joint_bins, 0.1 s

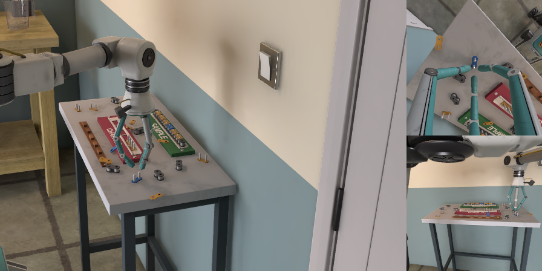R joints 90 83 -90 115 88 -88 -67, 468 -478 47, 0 0 -100, -16 99 0, 19, tips 0 -16 199, 14 8 200, -14 8 200. Torso joints 348. Base. Camera 13 -1834 756, 39 83 -40, 91 -41 3

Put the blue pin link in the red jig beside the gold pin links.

130 128 125 128 128 129 134 27 128 128 128 128 128 128 128 128 128 128 128 128 128
